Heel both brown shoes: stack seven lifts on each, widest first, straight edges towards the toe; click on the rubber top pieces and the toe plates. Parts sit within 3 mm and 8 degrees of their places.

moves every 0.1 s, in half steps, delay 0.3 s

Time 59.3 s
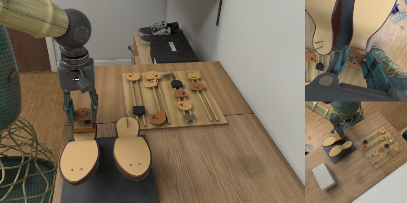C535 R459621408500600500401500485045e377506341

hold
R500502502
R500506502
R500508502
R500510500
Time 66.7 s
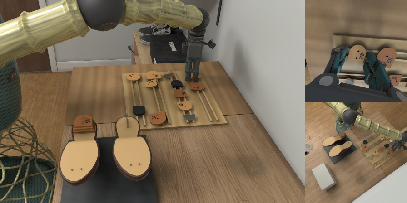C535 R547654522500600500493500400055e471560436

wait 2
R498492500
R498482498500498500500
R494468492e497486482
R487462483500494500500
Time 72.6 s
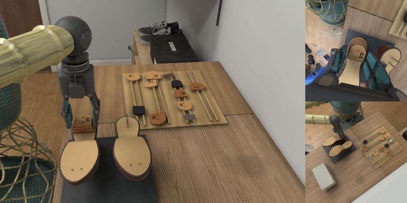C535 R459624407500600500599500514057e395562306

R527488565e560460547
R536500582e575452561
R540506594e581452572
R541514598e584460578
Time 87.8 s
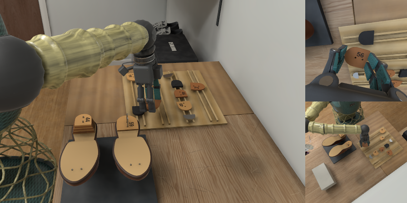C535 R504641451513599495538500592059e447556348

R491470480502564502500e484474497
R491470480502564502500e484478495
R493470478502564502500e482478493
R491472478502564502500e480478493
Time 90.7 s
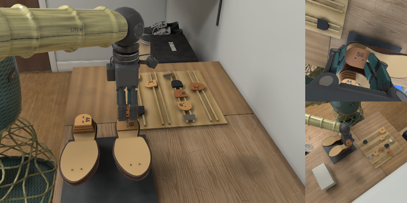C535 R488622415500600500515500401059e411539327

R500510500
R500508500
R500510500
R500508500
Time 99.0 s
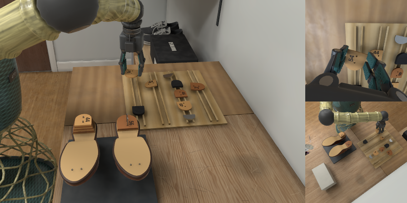C535 R486641504501600500598499480053e462544393

R503476430500566500500e456464450
R503476428500566500500e454464450
R503474428498564500500e454466452
R503474430498564500500e452468454
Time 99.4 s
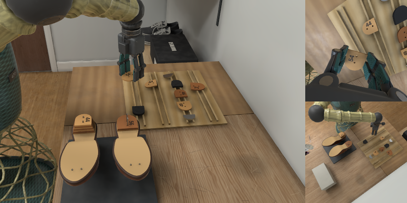C535 R487635486500600500572500430053e450534378

R503476430498566500500e450468456
R503476428498566500500e448470458
R503476428500566500500e448472460
R503474430500564500500e448472462
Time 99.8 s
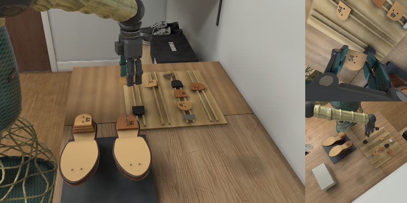C535 R487631472500600500535500406053e442528370

R503474430498564500500e448474466
R503476428498566500500e446476468
R503480428498566500500e447476470
R501482428498564500500e447478472
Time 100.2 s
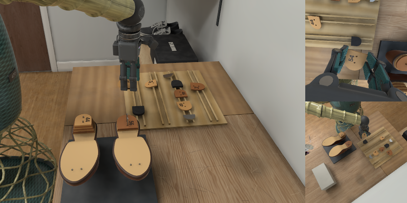C535 R488625456500600501485501401053e430522360

R503486428498564500500e449480474
R503490426500566500500e451482476
R503494426500566500500e453482480
R503498430498564500500e459484486
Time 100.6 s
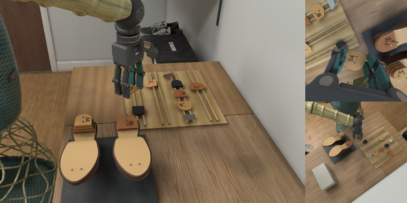C535 R488621440500600500439500421053e418517353

R503500440498558500500e466486492
R502502448498550500500e472486493
R500504458498532500500
R501506468498516500500
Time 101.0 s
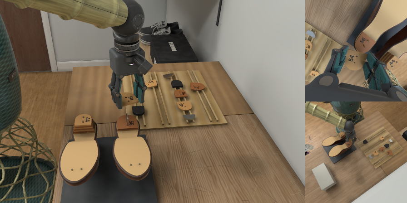C535 R488620423500600500408500460053e408514348

R501508482
R502506492
R500504498
hold
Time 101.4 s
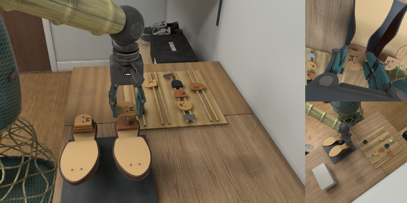C535 R488621413500600500401500486053e403512346

hold
hold
R500506502
R500512504
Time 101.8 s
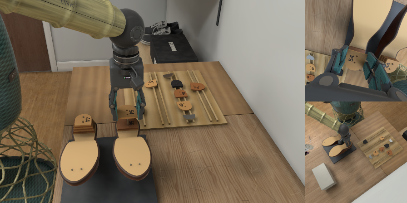C535 R488622412500600499401500486053e403512346

R502514502
R500510502
R498510500
R500510500
R500506502
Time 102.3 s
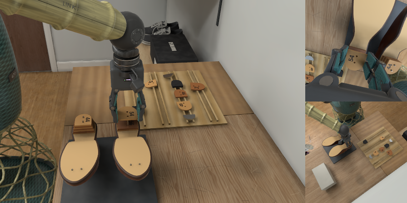C535 R489624413500600499401500486053e404512347

hold
hold
hold
R500504500e502510492
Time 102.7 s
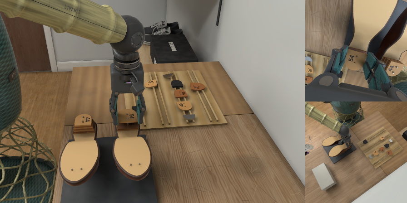C535 R489626413500600499401500486053e405513347

R500512500e506510492
R500518500e508506498
R500520502e508504502
R500516502e506504502
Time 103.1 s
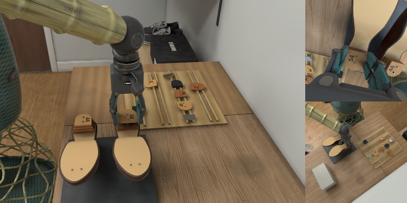C535 R489626413500600500401500486053e405513346

R500510500e504502500
Re502500500
hold
hold
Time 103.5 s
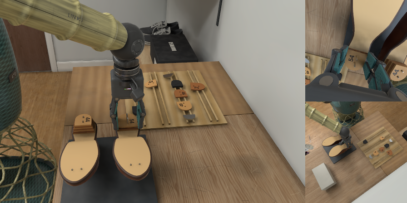C535 R489630413500600499401500486053e407515346

R500502500500500500513
R500500500
hold
hold
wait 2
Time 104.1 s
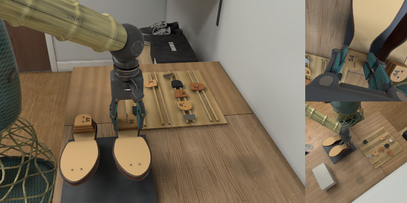C535 R489630412500600500401500486053e407515346

hold
hold
R500494502
R500486502
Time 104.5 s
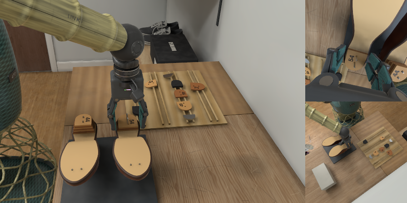C535 R489630412500600500401500486066e407515346

R500474504500500500496
R504460508500498500500
R513456519500492500500
R522464535500484500500e519498515
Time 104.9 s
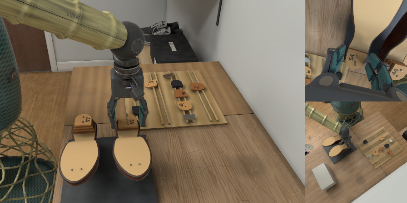C535 R489628413500600500401500486066e406514346

R535480554500476500500e541506526
R547494570500470500500e562508543
R554506584500468500500e575512557
R556516590500468500500e579518560
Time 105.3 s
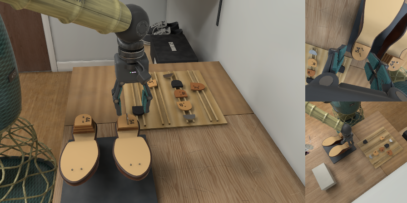C535 R492620418500600500403500477062e407513349

R556524590502468500500e579524562
R556530588502468500500e577528563
R556534588502468498500e575534563
R556536588502468498500e573538565
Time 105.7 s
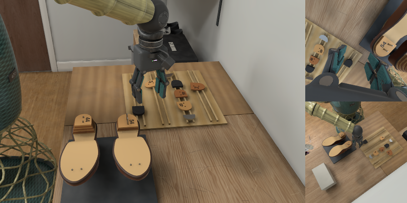C535 R504622436500600499411499454062e422515360

R556534586500468500500e571540567
R556534588500468498500e567544567
R556536588502466498500
R556536586502466498500
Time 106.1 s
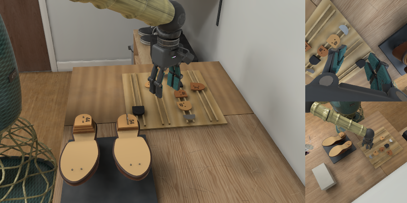C535 R517629455499600500425499434062e439522375

R556534586502468498500e555552572
R556534588502468498500e553558572
R554534580500468498500e547556568
R547530572500468498500e541552564
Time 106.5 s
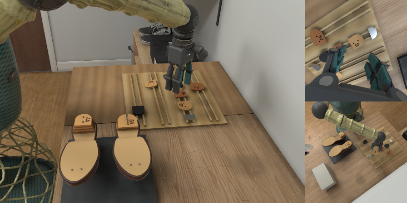C535 R531638477499600500446499416062e457536394

R541524564502468498500e533548557
R535522554502468498500e526544547
R530518543500468498500e520538539
R524514533500468498500e515530531
